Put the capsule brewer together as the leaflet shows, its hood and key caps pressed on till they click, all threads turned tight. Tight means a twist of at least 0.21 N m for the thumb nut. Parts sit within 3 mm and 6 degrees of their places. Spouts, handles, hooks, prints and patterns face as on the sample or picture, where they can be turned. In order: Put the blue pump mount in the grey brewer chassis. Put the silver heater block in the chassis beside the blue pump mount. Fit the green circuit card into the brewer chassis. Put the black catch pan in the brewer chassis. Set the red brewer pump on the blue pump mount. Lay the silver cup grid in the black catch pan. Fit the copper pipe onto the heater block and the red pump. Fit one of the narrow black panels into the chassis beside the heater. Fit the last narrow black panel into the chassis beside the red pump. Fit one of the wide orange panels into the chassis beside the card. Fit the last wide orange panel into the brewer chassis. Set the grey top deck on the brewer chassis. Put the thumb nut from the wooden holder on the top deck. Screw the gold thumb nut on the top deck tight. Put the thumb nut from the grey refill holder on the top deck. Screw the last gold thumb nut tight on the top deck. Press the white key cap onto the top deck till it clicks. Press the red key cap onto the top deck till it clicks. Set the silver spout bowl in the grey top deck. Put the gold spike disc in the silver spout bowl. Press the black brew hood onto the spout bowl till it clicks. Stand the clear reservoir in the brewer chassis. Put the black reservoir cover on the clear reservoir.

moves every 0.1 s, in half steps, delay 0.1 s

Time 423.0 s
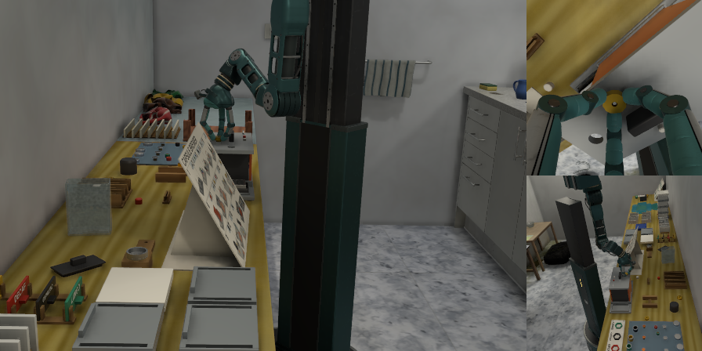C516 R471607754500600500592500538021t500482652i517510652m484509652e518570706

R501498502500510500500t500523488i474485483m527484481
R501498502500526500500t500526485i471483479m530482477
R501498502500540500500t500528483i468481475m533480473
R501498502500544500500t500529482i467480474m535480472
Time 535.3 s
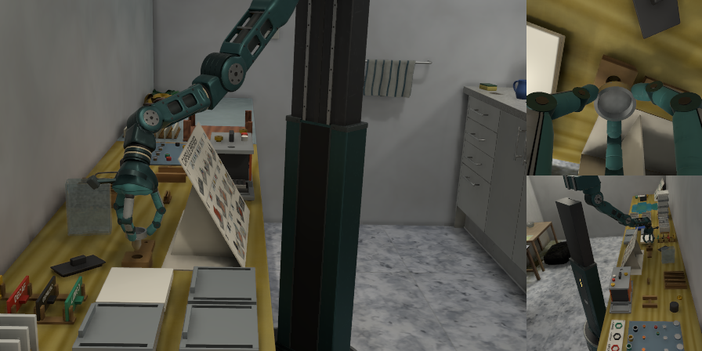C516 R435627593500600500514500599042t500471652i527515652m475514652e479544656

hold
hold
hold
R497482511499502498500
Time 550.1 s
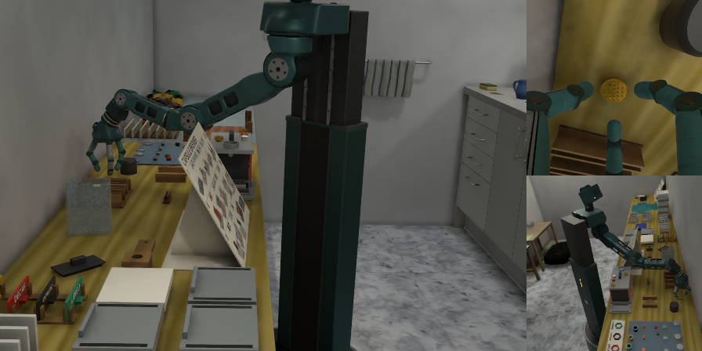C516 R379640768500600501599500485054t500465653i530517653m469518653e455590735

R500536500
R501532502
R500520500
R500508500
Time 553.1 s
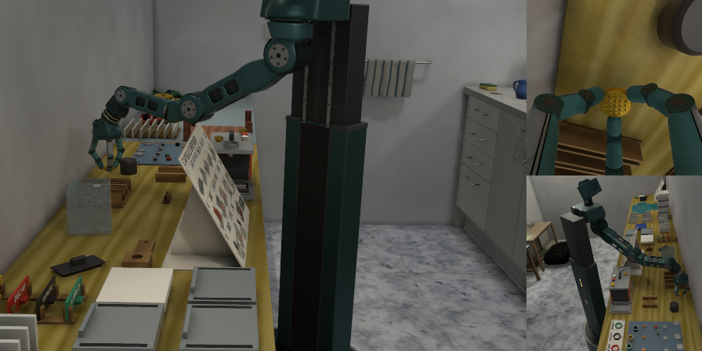C516 R379637768500600500599500485032t500478652i522512652m478513652e455580735

R500452500e498454501
R500454500e498454501
R500454500e498454501
R500456500e500454500
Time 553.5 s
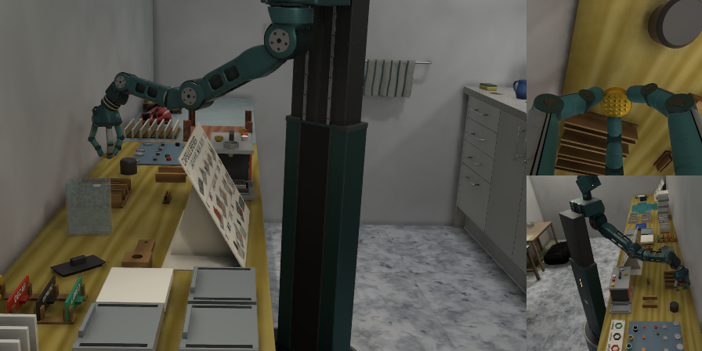C516 R379626768500600500599500485032t500478652i522512652m478513652e455571735

R500456500e498454501
R499454498e498456501
R499456498e500458500
R502458499e500458500
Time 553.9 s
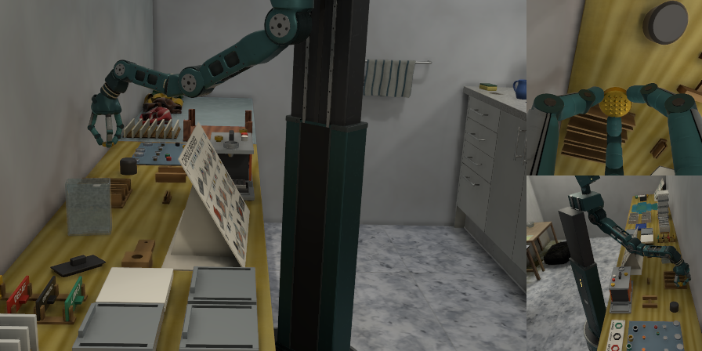C516 R379616768500600500599500485032t500478652i522512652m478513652e455561735

R502458499e500456500
R500452500e498454501
R500454500e498454501
R500456500e498454501
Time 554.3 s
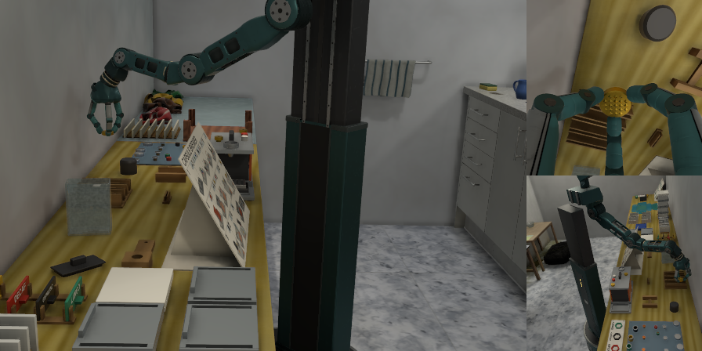C516 R379607768500600500599500485032t500478652i522512652m478513652e455551735

R500456500e500454500
R500454500e500456500
R502454499e500456500
R502456499e500456500
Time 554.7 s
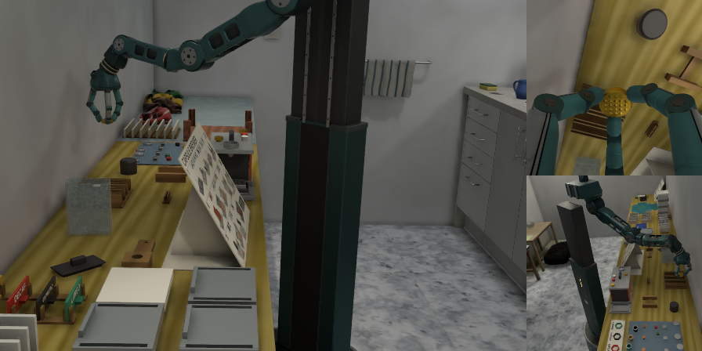C516 R379597768500600500599500485032t500478652i522512652m478513652e455542735

R500458500e498454501
R500464500e498456501
R500472500e500460500
R502482499e498476501
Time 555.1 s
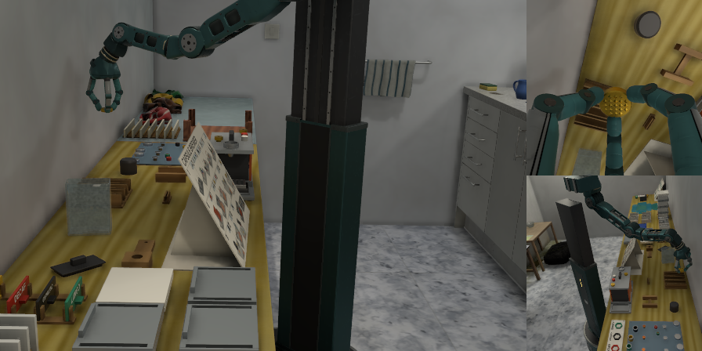C516 R379588768500600500599500485032t500478652i522512652m478513652e455532735

R502490499
hold
hold
hold
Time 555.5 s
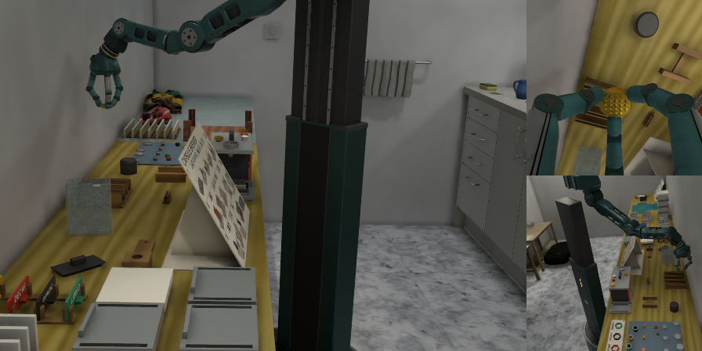C516 R379586768500600500599500485032t500478652i522512652m478513652e455529735

R511486496499500498500
R525472492499496498500
R546474487499494498500
R570484482499492498500
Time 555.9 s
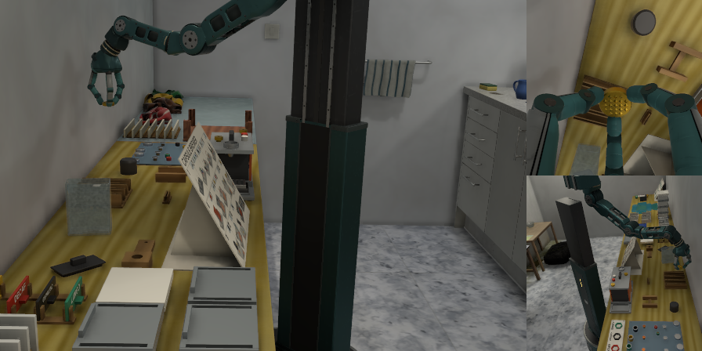C516 R381583767500600500599499486032t500478652i522512652m478513652e457532735

R589496476498490501500
R598502471498488501500
R602508470499488498500
R600512470499488498500
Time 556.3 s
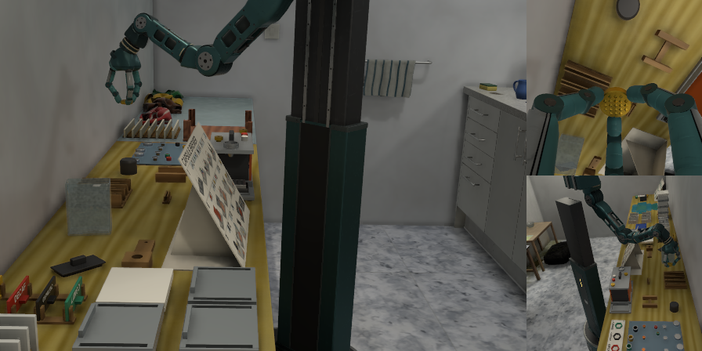C516 R399582762500600499600500493032t500478652i522512652m478513652e470547731

R600514470500490500500
R600514470500490500500
R600514470499490498500
R599514468499488498500
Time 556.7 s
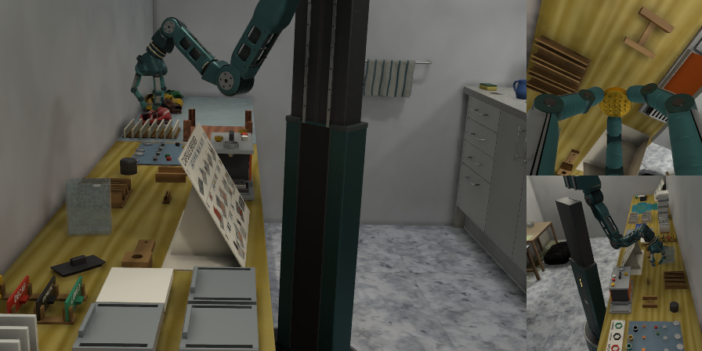C516 R420584756499600500600501501032t500478652i522512652m478513652e486560725

R599514468498490501500
R602514470498490501500
R602514470499490498500
R599516468499490498500
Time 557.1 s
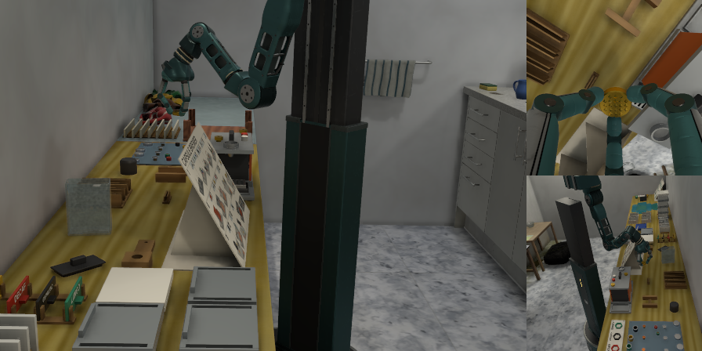C516 R442587749498600500600502509032t500478652i522512652m478513652e502567717

R597516467499490498500
R597518467500490500500i484492492m517491492
R595522470501490497500i484492492m517491492
R593526468501492497500i484492493m517491492
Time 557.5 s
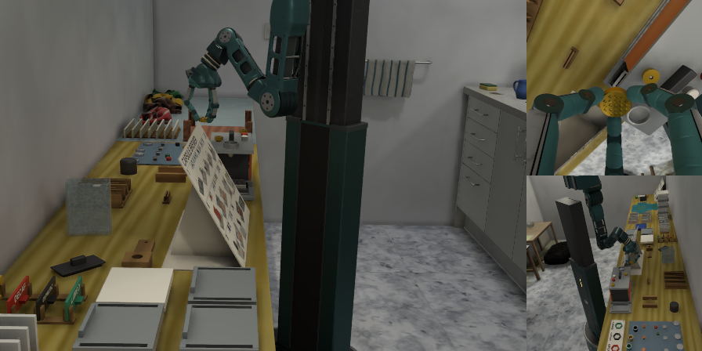C516 R463591743498600500599502517032t500478652i522512652m478513652e518570705

R578534473499494498500i484492493m517491492
R558538479499496498500i484492493m517491492
R532536488499498496500i483492493m517491492
R513530496i483492492m517491492
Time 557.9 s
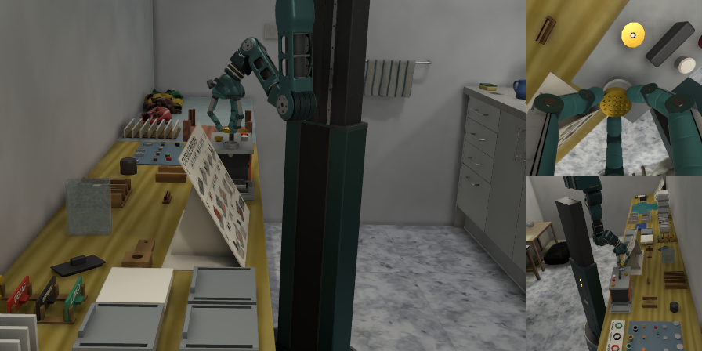C516 R480597737499600501598501521032t500478652i522512652m478513652e528569689

R504516501i483492492m517491492
Ri483492492m517491492
R500500500i483492492m517491492
Ri483492492m517491492
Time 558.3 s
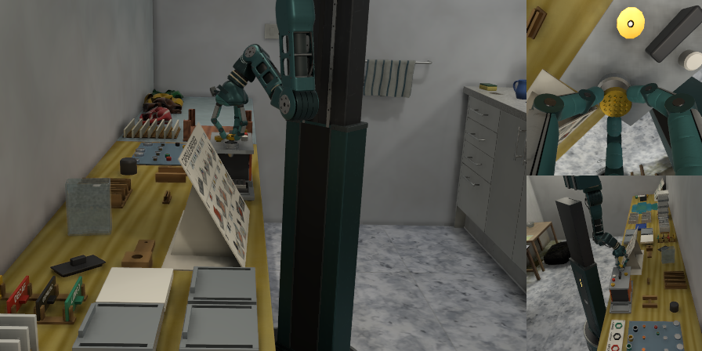C516 R482601736500600500598500522032t500478652i522512652m478513652e529568687

Ri483492492m517491492
R497506499i483492492m517491492
R494512500501500502500i483492492m517491492
R496510501i483492492m517491492
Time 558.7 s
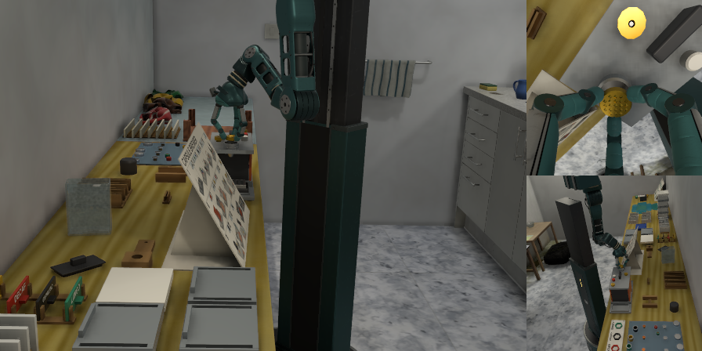C516 R481602736500600500598500522032t500478652i522512652m478513652e529568687

Ri483492492m517491492
Ri483492492m517491492
Ri483492492m517491492
Ri483492492m517491492
R499502498i483492492m517491492
R499506498501500502500i483492492m517491492
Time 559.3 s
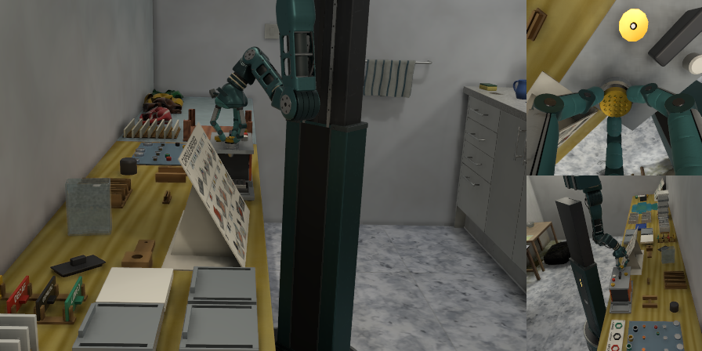C516 R481603736499600500598500522032t500478652i522512652m478513652e529568686

R500508500i483492492m517491492
R500508500i483492492m517491492
R500506500i483492493m517491492
Ri484493493m517491492
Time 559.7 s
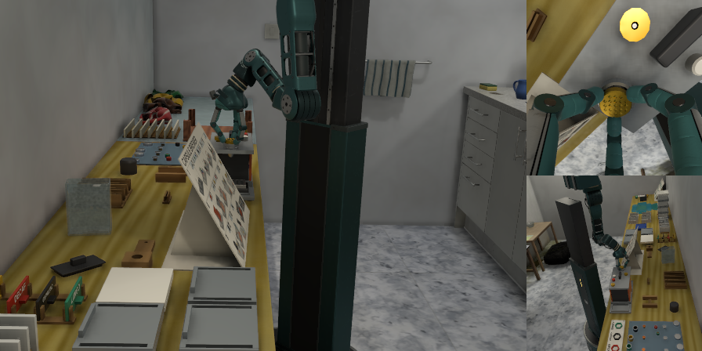C516 R481605736498600501598501522032t500478652i521512652m477513652e530568685

Ri484493493m517491492
Ri484493493m517491492
Rt500509496i488495495m513493494
Rt500503499i496498499m505498499
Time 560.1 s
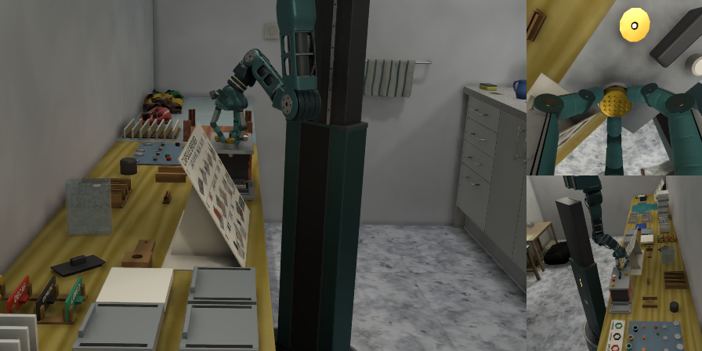C516 R481605736499600501598501522032t500478652i521512651m477513652e530568685

Rt500499500i500500501m499500500
Rt500499500i501501501m499501500
Rt500498500i502501501m499501500
Ri503502500m498501499
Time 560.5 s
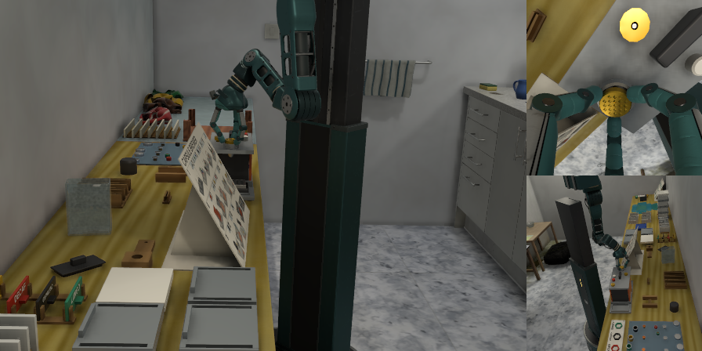C516 R481605736499600501598501522036t500475653i522513651m476514653e530568685

Rt500494500i506503501m496502500
Ri508504501m496502500
Ri509505502m498501500
Ri509505502m501500500
